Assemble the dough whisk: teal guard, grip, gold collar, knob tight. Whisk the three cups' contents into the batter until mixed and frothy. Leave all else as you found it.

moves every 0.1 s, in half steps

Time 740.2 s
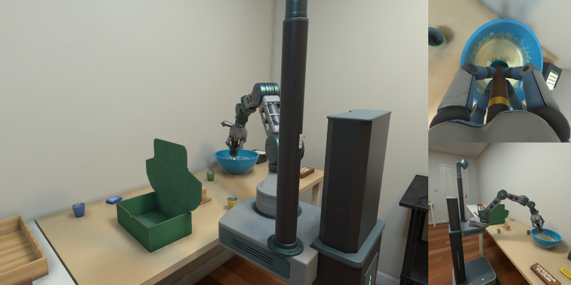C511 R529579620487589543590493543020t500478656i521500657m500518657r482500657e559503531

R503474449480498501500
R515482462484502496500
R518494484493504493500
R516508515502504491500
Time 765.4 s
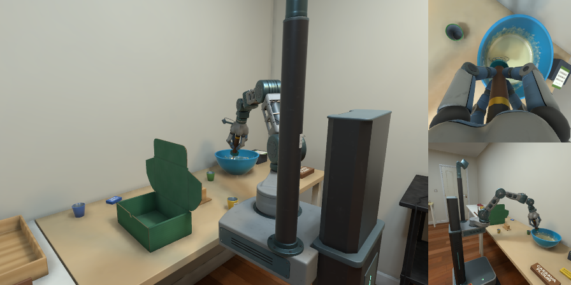C511 R530576612488593534590496544020t500478656i520500657m500518657r482500657e561500527

R507514534508502497500i465496476r536496474
R508526559518504495500i465496476r536496474
R509528565521504495500i465496476r536496474e478504494
R502518551517502496500i465496476r536496474
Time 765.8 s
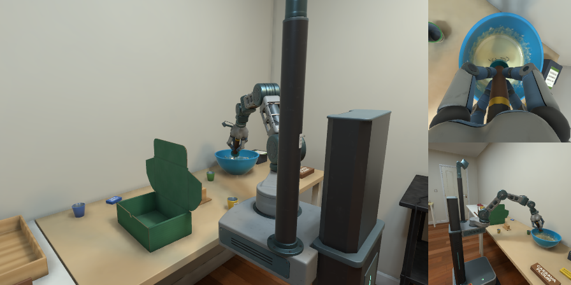C511 R532581622491589545591488541020t500478656i520500657m500518657r482500657e559503531

R495502512503500503500i465496476r536496474
R486488474490496508500i465496476r536496474
R488478448482496508500i465496476r536496474
R495476446480496504500i465496476r536496474
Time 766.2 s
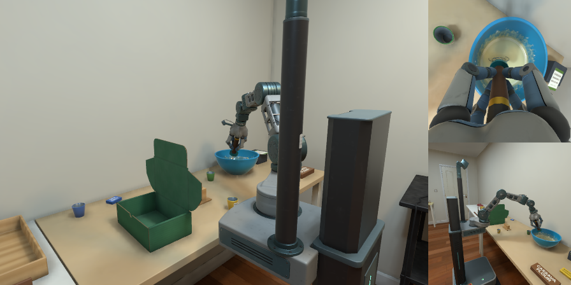C511 R530578616487592538590495543020t500478656i520500657m500518657r482500657e561502529

R500484465485498502500i465496476r536496474
R504498493494500500500i465496476r536496474
R508514529508502497500i465496476r536496474
R511524556518504495500i465496476r536496474
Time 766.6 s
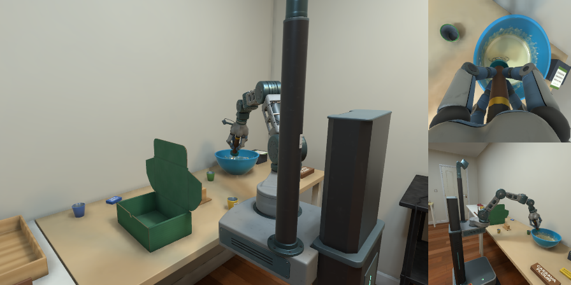C511 R531578616488592538590494543020t500478656i520500657m500518657r482500657e561501528

R509526568522504493500i465496476r536496474
R507520558518504495500i465496476r536496474
R497506519506500500500i465496476r536496474
R492492476492498503500i465496476r536496474
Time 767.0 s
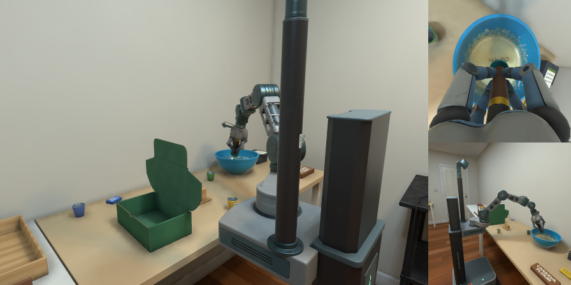C511 R531581623490589545591489541020t500478656i520500657m500518657r482500657e559504532

R503478443479498500500i465496476r536496474
R518474435473500494500i465496476r536496474
R525480458481504491500i465496476r536496474
R522490485492504490500i465496476r536496474
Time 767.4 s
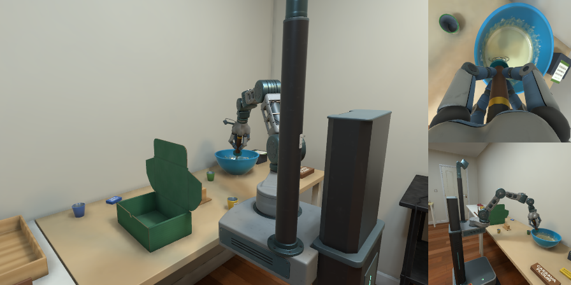C511 R535576612494594533591491541020t500478656i520500657m500518657r482500657e560500527

R514498499498504493500i465496476r536496474
Ri465496476r536496474
R502500504499500499500i465496476r536496474
Ri465496476r536496474
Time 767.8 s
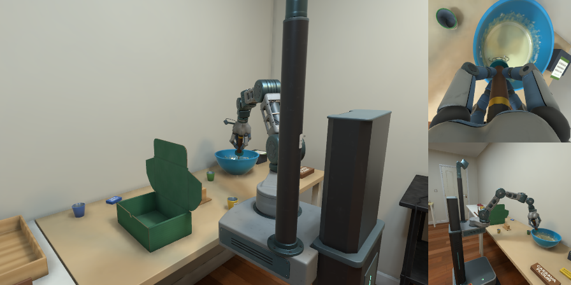C511 R536576611497594533591489540020t500478656i520500657m500518657r482500657e560500527

Ri465496476r536496474
R499502504i465496476r536496474
Ri465496476r536496474
R496504502499500501500i465496476r536496474
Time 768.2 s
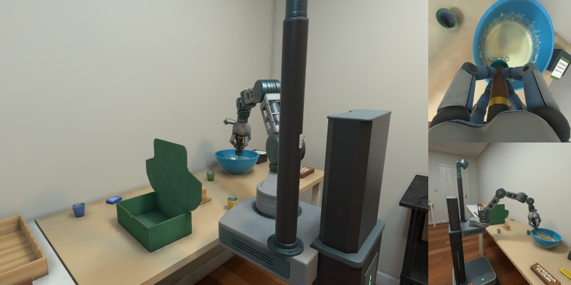C511 R536576611497594533591489540020t500478656i520500657m500518657r482500657e560500527

R496504499i465496476r536496474
R500508506i465496476r536496474
R505514518503500497500i465496476r536496474
R513522548515502492500i465496476r536496474
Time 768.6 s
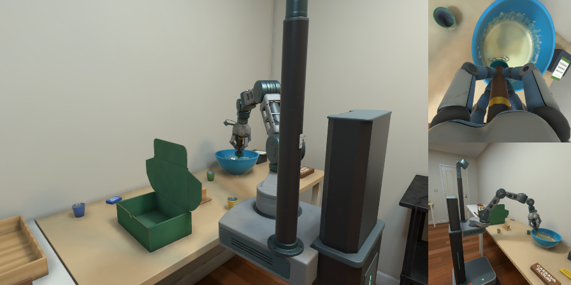C511 R536578613498594534591487540020t500478656i520500657m500518657r482500657e559500528

R519524569527504492500i465496476r536496474
R513518560522504493500i465496476r536496474
R504508534513502498500i465496476r536496474
R490492491496498504500i465496476r536496474e494480468
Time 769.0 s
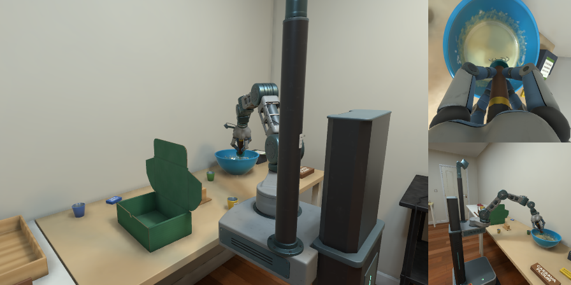C511 R538581622502589545591480536020t500478656i520500657m500518657r482500657e557503531

R482482454482496508500i465496476r536496474
R482474440476496508500i465496476r536496474
R485478445478496507500i465496476r536496474
R496492475487498502500i465496476r536496474
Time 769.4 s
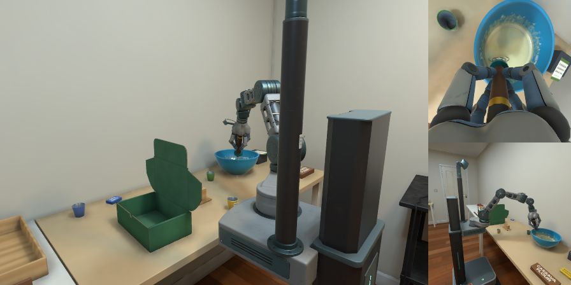C511 R535576611496595532591490541020t500478656i520500657m500518657r482500657e560500527

R512508508498502496500i465496476r536496474
R518522543512504492500i465496476r536496474
R519524566524504492500i465496476r536496474
R516520563522504493500i465496476r536496474
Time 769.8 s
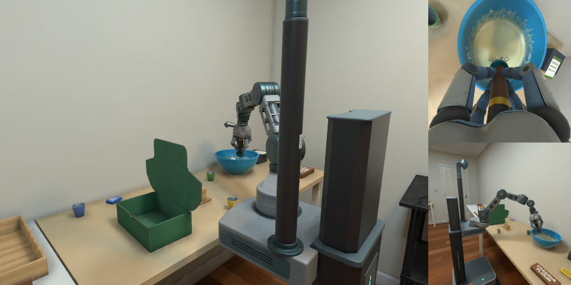C511 R539580619501591542591482537020t500478656i520500657m500518657r482500657e558502529

R506510541515502498500i465496476r536496474
R492498500500498503500i465496476r536496474
R481484461485496508500i465496476r536496474
R480476444478496510500i465496476r536496474
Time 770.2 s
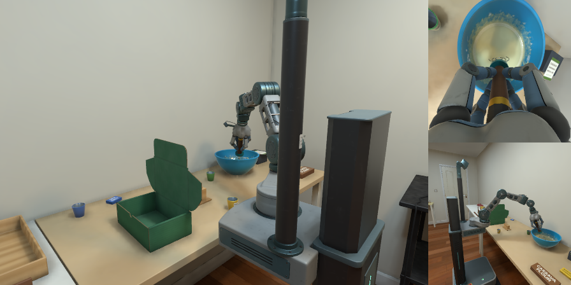C511 R536578617498592539591485539020t500478656i520500657m500518657r482500657e558502529

R483476444476496508500i465496476r536496474
R494486465483498504500i465496476r536496474
R503498494494500500500i465496476r536496474
R513516533510502495500i465496476r536496474
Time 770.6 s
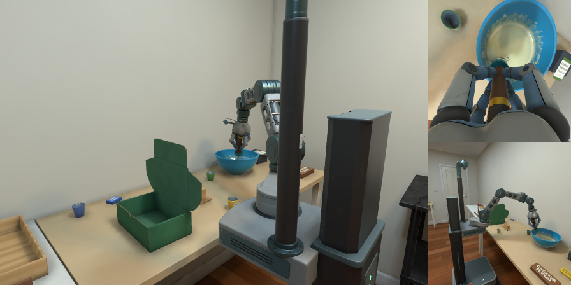C511 R536576611496595532591490541020t500478656i520500657m500518657r482500657e560500527

R518526563522504490500i465496476r536496474
R516526569524504492500i465496476r536496474
R507520555520502496500i465496476r536496474
R496504516506500503500i465496476r536496474
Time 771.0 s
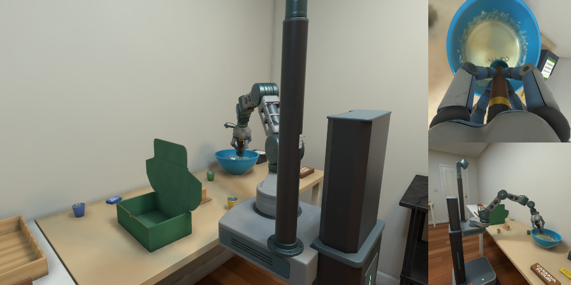C511 R538580622501589545591481537020t500478656i520500657m500518657r482500657e558503531

R485490475492498506500i465496476r536496474e498474460
R479478446479496508500i465496476r536496474
R483476438473494508500i465496476r536496474
R491484459480496507500i465496476r536496474
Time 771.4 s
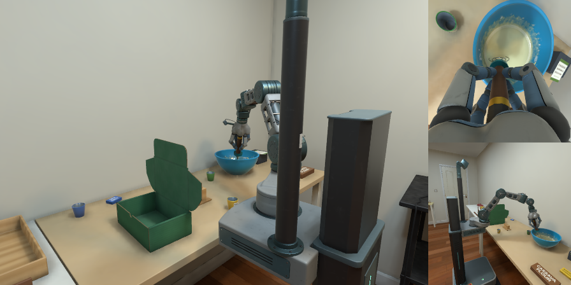C511 R534576611495595532590491542020t500478656i520500657m500518657r482500657e560500527

R502496489492500500500i465496476r536496474
R514510529508504494500i465496476r536496474
R518522560522504490500i465496476r536496473
R516526571527504492500i465496476r536496474
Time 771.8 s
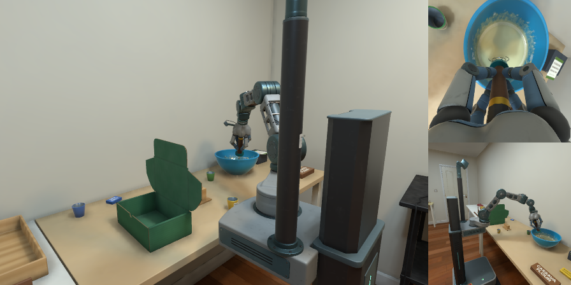C511 R537579617499592540591484538020t500479656i520500657m500518657r482500657e559501528

R511522562521504495500i465496476r536496474
R500508524508500500500i465496476r536496474
R489494482493498505500i465496476r536496474
R486480450480496507500i465496476r536496474
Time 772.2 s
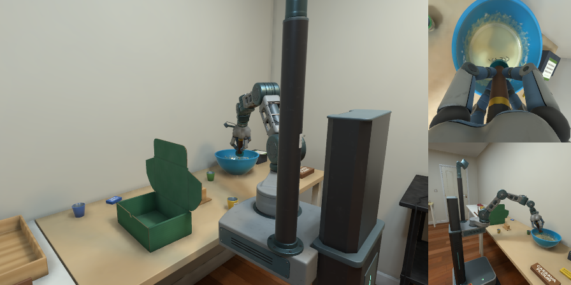C511 R537579619499591542591484538020t500478656i520500657m500518657r482500657e559502530

R487476440476496505500i465496476r536496474
R494484462483498504500i465496476r536496474
R499492489i465496476r536496474
R503498506499500499500i465496476r536496473
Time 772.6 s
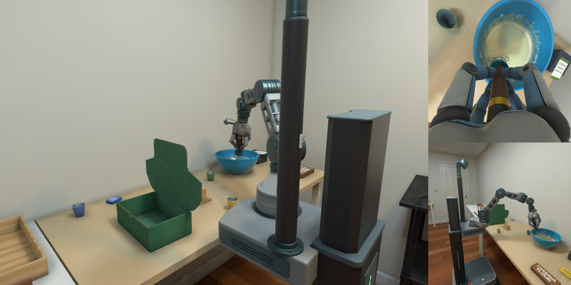C511 R536576612497594533591489540020t500479656i520500657m500518657r482500657e560500527

Ri465496476r536496473
Ri465496476r536496474
R500502503i465496476r536496474
Ri465496476r536496474
